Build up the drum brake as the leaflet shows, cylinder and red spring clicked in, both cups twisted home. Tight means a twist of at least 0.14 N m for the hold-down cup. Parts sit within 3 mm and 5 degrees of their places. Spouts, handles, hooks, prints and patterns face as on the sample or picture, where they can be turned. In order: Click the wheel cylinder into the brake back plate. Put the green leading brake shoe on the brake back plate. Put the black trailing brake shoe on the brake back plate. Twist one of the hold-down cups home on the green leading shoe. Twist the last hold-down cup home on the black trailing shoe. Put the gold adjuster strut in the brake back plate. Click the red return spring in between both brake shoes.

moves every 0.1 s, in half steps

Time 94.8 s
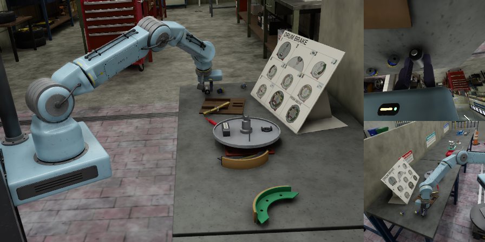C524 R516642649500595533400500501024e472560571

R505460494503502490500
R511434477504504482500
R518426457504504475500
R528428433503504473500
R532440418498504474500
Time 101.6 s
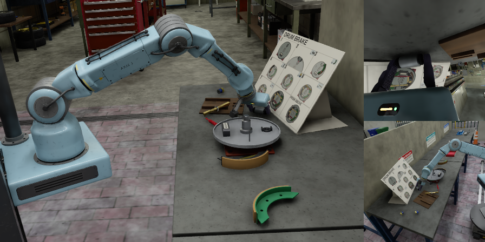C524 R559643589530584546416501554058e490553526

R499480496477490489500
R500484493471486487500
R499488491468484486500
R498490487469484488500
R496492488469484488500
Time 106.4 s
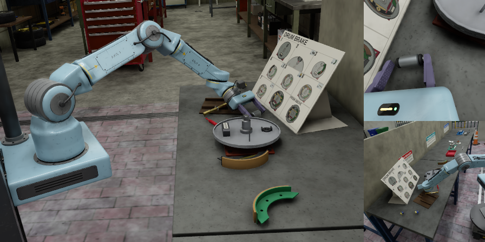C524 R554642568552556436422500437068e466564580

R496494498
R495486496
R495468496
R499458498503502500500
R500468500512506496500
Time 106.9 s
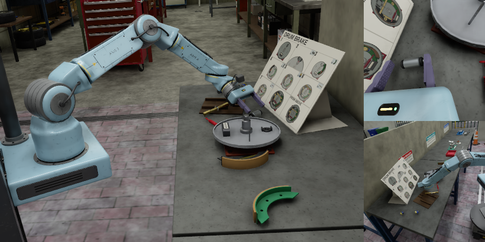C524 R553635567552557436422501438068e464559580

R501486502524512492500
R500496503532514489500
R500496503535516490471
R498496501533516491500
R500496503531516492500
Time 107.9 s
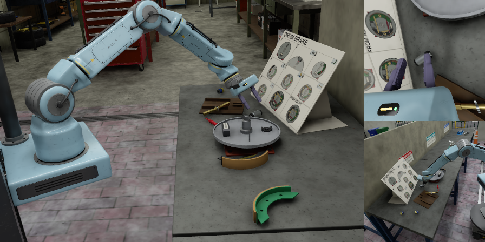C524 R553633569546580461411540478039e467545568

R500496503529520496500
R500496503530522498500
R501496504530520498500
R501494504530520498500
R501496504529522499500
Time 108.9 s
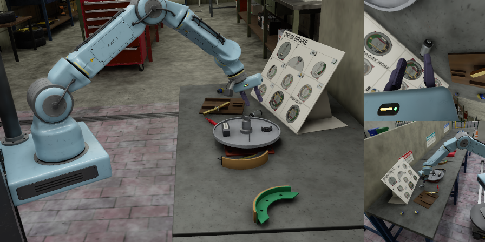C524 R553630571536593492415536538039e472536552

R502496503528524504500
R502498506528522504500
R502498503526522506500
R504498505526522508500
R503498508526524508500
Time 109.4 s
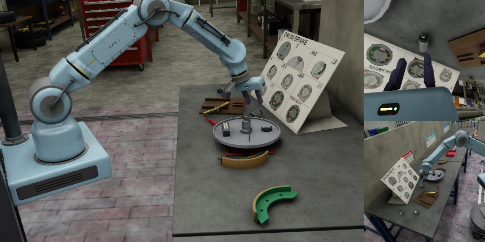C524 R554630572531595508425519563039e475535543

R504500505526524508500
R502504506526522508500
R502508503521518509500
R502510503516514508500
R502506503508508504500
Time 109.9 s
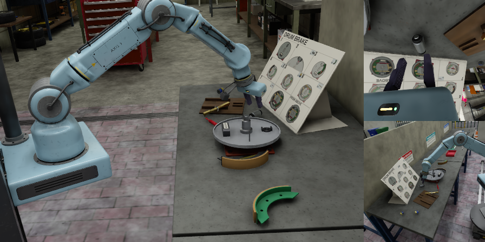C524 R555631574526594521437500577039e479537536

R500504500
hold
hold
hold
R502522506
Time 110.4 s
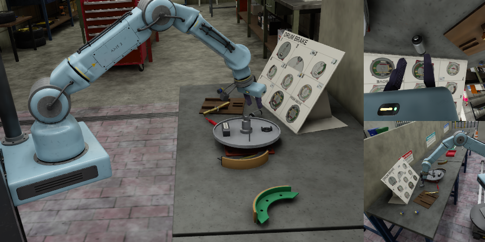C524 R555632574526594521437500578039e479537536

R502542513501500502500
R504548512
R504536505
R503524500
R504514499500500500461
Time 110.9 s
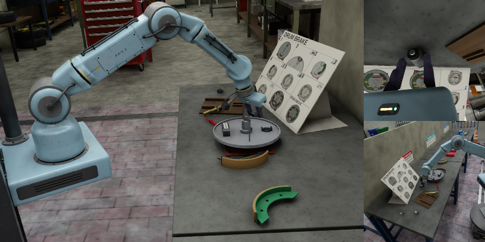C524 R555641576525594521437499578039e483544538

R505506496
hold
hold
hold
hold
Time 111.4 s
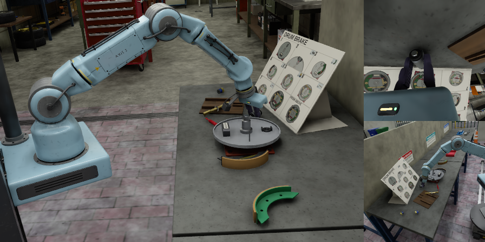C524 R556642575525594521437499578024e483545538

hold
R500480497499496498500
R501458494496490495500
R500438480496480491500
R500432463492472489500
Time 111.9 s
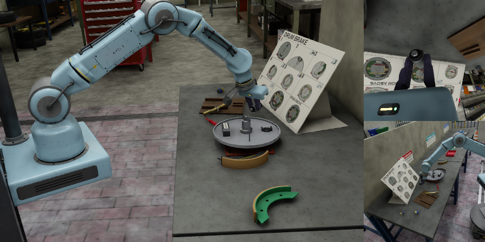C524 R556633572527594522429505570023e481540535

R502436439490468490500
R501450427490466493500
R502462414490464493500
R501470413489464495500
R500480411490464500500
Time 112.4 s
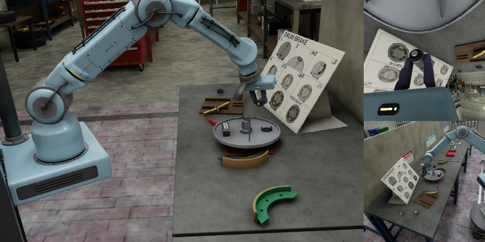C524 R557621551526594522411515542023e478530518

R500488411492464503500
R498496412498464507500
R498502420501466509500
R499508427507466512500
R497512438510470517500
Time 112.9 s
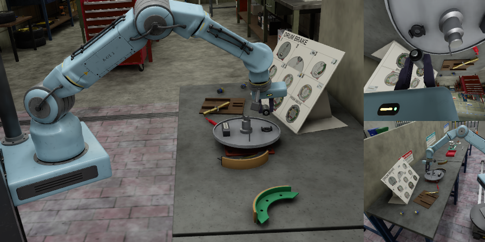C524 R557621531512595528401509514023e480534497

R497520458511478515500
R498522477508484511500
R500516493505492506500
R500508497
hold
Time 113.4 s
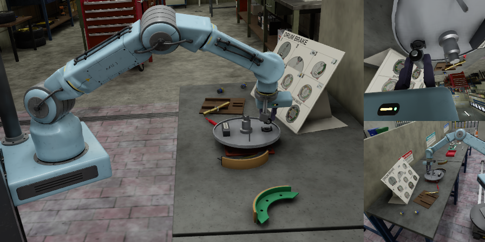C524 R556625525500594535400499501023e484543491

hold
hold
R501518502
R501534502
R501530502501500502500
R500514500
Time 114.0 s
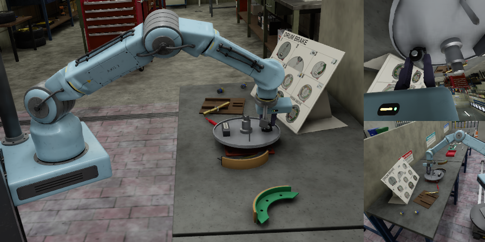C524 R556630526499594535400499501023e486545491

R502506499
hold
R499500498
R497498500
R498498501
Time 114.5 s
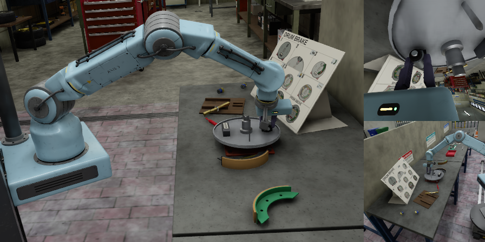C524 R556631526499594535400499501023e486546490

R501498502
R503500500
hold
R502502499
R500504500
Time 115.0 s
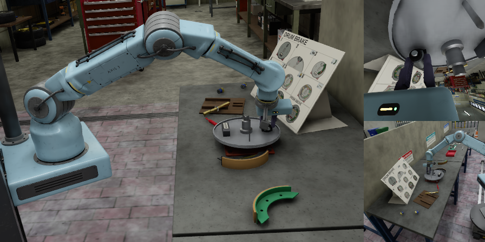C524 R557631526499594535400499501023e486546490

hold
hold
R500514500
R501528502
R503540500
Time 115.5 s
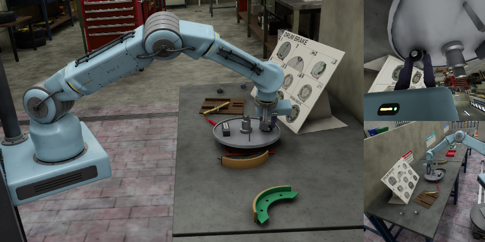C524 R557632526500594535400500502023e486547490

R503550500
R503552500
hold
R503540500
R503526500
R503512500
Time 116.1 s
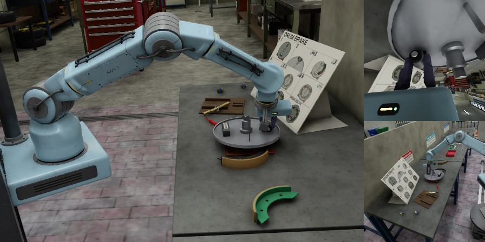C524 R557632526500593536400500502023e486547490

R503504500
R503500500
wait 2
R503498500
R503496500
R503494500
hold
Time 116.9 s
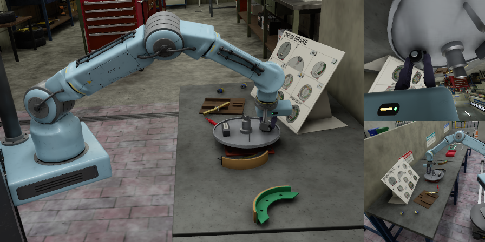C524 R557632526499594535400499502023e486547490

hold
R503496500499500498510
R503496500499500498509
hold
R503498500500500500500
hold
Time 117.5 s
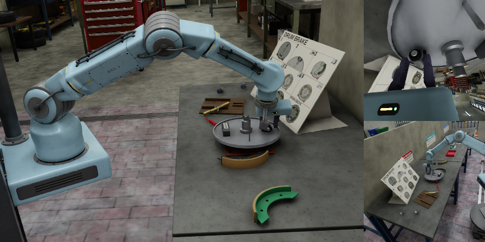C524 R556632526499594535400499502033e486546491

hold
R500492500
R497484500
R495468496498504497500
R497458490495508496500
R499460471491518491500
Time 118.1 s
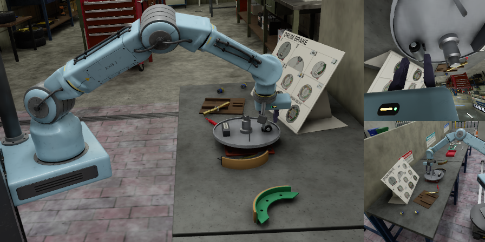C524 R556626525502594533400501505033e483541491

R496472451487528489490
R493480436486532488500
R494484430489534488500
R493490426491536491500
R491492423494538495500
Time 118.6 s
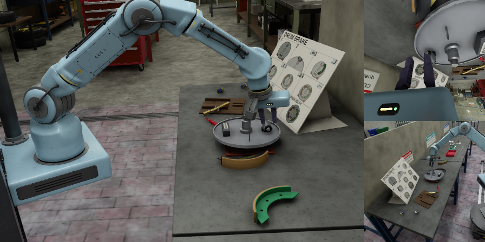C524 R555620508520596519407512534023e475529489

R491496423496538495500
R490496421498538497500
R488500419502538499500
R489500417502538499500
R488502419503536500500
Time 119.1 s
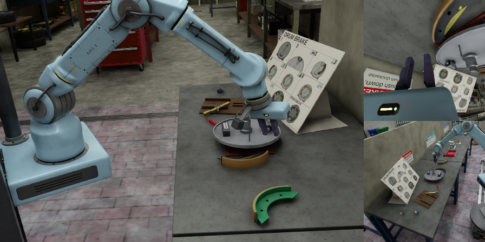C524 R552620486527596510425515565023e470525485

R488504419503538500500
R489508417506538501500
R488510419508536501500
R488512422510536503500
R488514422510538503500
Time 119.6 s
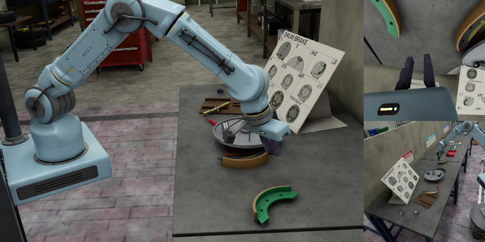C524 R549622464528596506452509588023e469527477

R493520429511534505500
R492528434511532505500
R495530456510524503500
R500528480507514502500
R502520493504506502500
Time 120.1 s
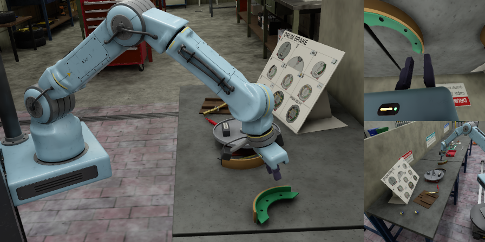C524 R548628450526596507476499597023e471534470

hold
R500500500
hold
hold
hold
R504520505497500500500
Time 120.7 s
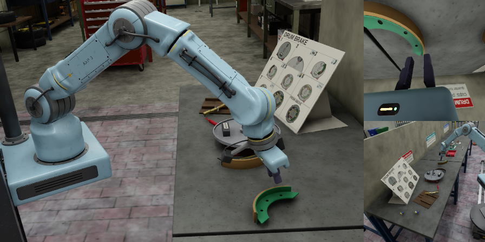C524 R548630450526596508477499597023e471535470

R505542511
R507546510
R505536504
R504524499
R503514498500500500478
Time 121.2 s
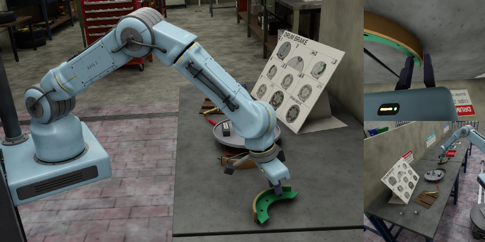C524 R549639451526596507477500597023e475540470

R501506494
hold
R500500497
hold
hold
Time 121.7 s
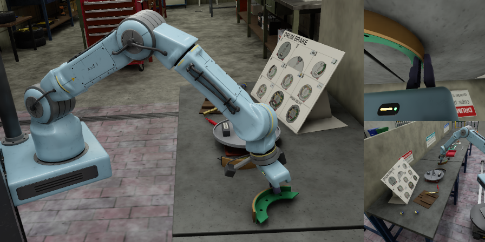C524 R549640450526596507477500597007e475541469

hold
hold
hold
R500484500496492501500
R498468501492484499500
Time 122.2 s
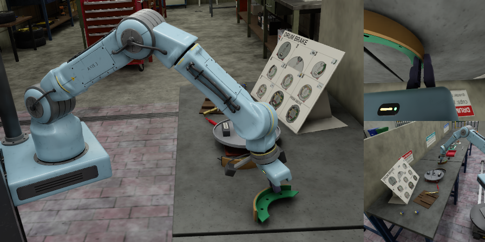C524 R550638450526596506473501596007e475540469

R499458506487476499500
R496456508486468501500
R497460512486464501500
R495462516486464501500
R495468524486464501500
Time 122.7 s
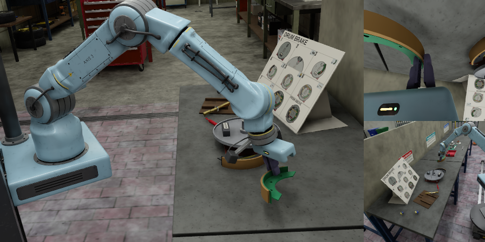C524 R548628454525597502445512582007e471533472

R494468526486464501500
R492472526487464502500
R491474531488464504500
R490478534490464503500
R490478534490464503500
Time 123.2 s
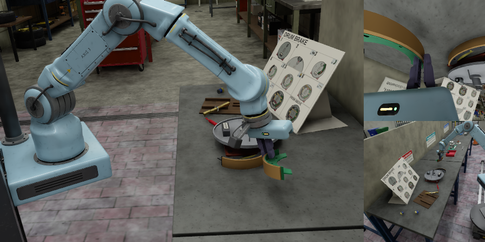C524 R546622462523597501420519557007e468527476

R490482534490462503500
R491482536491462501500
R490486537492464503500
R489486535494464505500
R490488537494462505500
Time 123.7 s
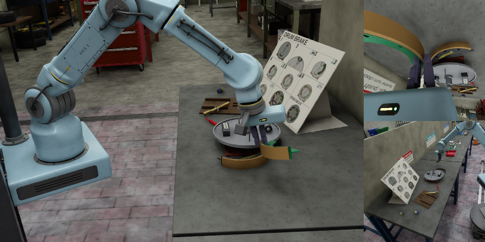C524 R544618471520598501406519527007e465523478

R490488537494462505500
R491490539494464505500
R491492539495464504500
R488492538495462504500
R487494537496462505500
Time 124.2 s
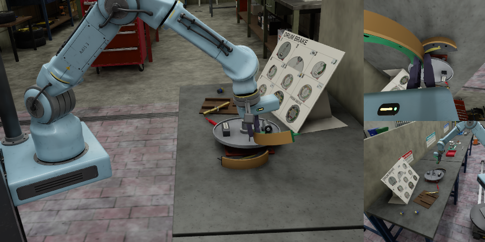C524 R540616482514599504402515488007e464521480

R489494540496462505500
R491496539498464507500
R490496537499464508500
R489498535500464507500
R490498537501464509500
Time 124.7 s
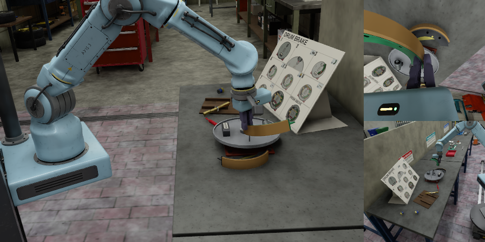C524 R537616492505600507412508454007e465522481

R487498537503464510500
R489500535504466509500
R488502534505468511500
R490504534505468514500
R489506533507468512500
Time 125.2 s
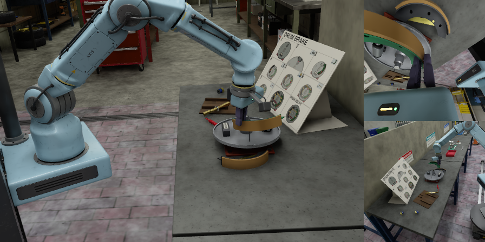C524 R534617502491599511430501428007e469525482

R490508530508468514500
R490508527509470516500
R493514520508476514500
R494518512507482510500
R498514504504490505500
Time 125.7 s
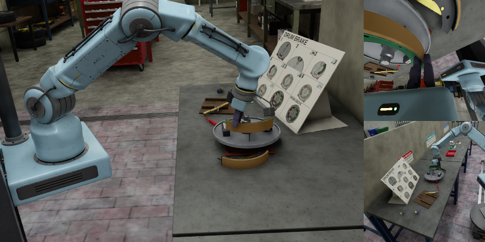C524 R532620507476596514448499415007e474532482

hold
R500498500502500499500
hold
hold
hold
R500504500
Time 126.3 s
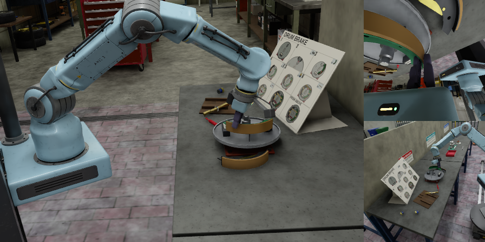C524 R532621507475596514449500414007e475533481

R497512500500498497500
R497514500
R500512500
R500518500
R499522498500502500500
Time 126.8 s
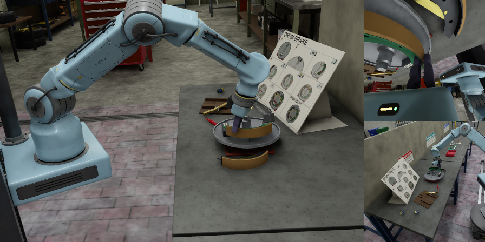C524 R531625508476596514450500414007e476534481

R500522500
R501518502499498498500
R501510502
hold
hold
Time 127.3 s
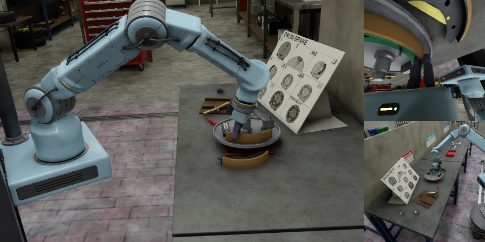C524 R531630508475596514450499413007e478537481

R500500500500500500510
hold
R500500500500500500507
hold
hold
hold
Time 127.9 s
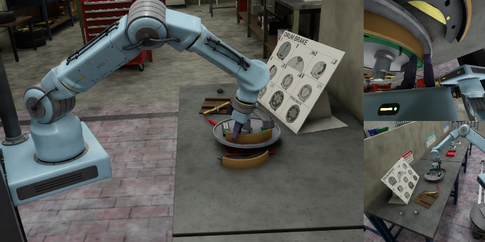C524 R531630508475596514450499413016e478537481

R498494497
R496486495
R499478496499506498500
R502474496498514497500
R504480492496524495500
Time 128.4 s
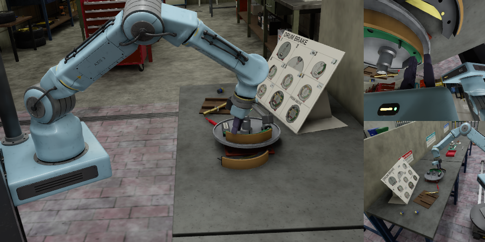C524 R531625507478596514444499417016e476534481

R506488488495532496506
R508494487495536496500
R509498489495536494500
R508500487496536495500
R508498487496538495500
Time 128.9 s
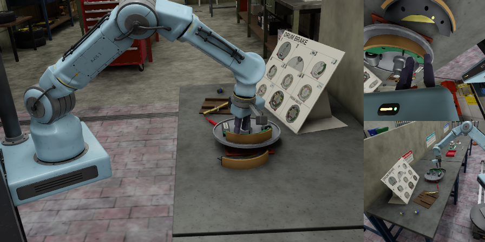C524 R533624503486598516422499438022e473530481

R508498487496536495500
R506500488499536496500
R506502488499536496500
R508500487499536496500
R509498489501536494500
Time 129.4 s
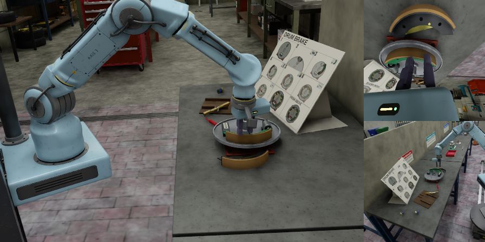C524 R536624500497598517404502472022e471527481

R508500487501536494500
R508502487502538496500
R509502489502536496500
R508500487502536496500
R506500488505536496500
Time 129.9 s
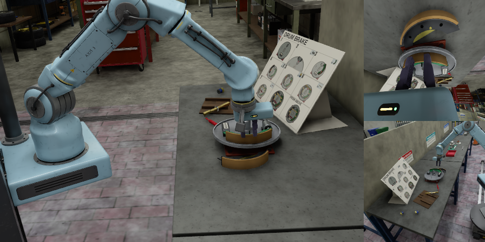C524 R538624496507598518400506507022e469525481

R506502488505536496500
R508502487505536496500
R509502489506536495500
R508502487506536495500
R508502487508536497500
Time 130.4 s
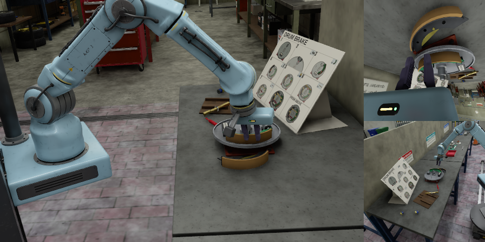C524 R540625493517597520409508541022e468524481

R509502489508534497500
R509504489509534496500
R509504489509536496500
R506504488510536497500
R507506490510534497500
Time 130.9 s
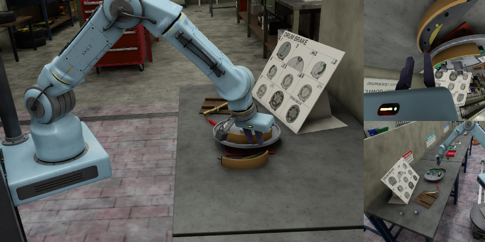C524 R542626490526594521428505569022e467524480

R507506490512534496500
R509508491512532496500
R506512495510528497500
R504514499509522499500
R503510500
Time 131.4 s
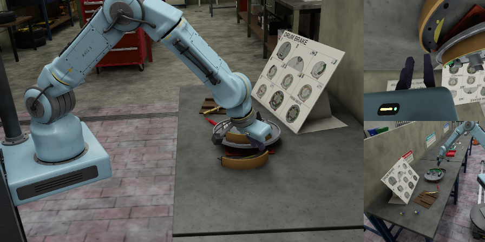C524 R544629488534591522448499585022e467525478

R502506499
R500502500500500500500
R500500500
hold
hold
R502520506
